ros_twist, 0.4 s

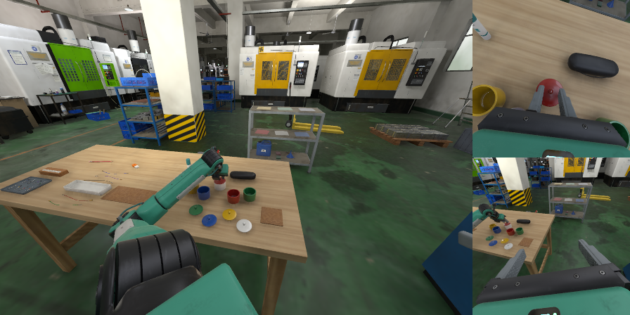R 531 -18 355, 45 81 -37, 89 -44 13, 110. L 421 715 81, 36 46 -81, 79 -62 0, 30. Camera 104 78 566, 49 74 -46, 83 -56 0

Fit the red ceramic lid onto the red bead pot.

right_twist: {linear: {x: 0.000, y: 0.000, z: 0.000}, angular: {x: 0.00, y: 0.00, z: 0.00}}
right_gripper: {position: 0.110}
left_twist: {linear: {x: 0.003, y: 0.008, z: -0.016}, angular: {x: 0.00, y: 0.00, z: 0.00}}
left_gripper: {position: 0.030}
